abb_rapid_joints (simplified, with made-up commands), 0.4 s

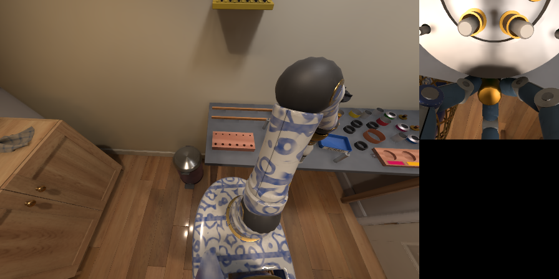R joints 1 24 -53 125 28 43 39, 305 -263 55, 0 0 -100, -37 -93 0, 20, tips 0 -18 148, 13 13 148, -14 10 148. Torso joints 537. Base. Camera 11 147 671, 56 -3 -83, -5 -100 0
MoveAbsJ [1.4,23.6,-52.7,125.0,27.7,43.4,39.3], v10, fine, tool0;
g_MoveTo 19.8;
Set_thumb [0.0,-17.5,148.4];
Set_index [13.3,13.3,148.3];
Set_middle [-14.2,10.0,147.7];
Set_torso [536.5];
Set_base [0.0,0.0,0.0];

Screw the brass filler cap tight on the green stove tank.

MoveAbsJ [-2.0,25.7,-57.1,125.1,31.8,44.5,56.3], v50, fine, tool0;
g_MoveTo 4.9;
Set_thumb [0.0,-8.6,144.2];
Set_index [10.0,1.0,144.2];
Set_middle [-6.6,2.2,143.6];
Set_base [0.0,0.2,0.0];
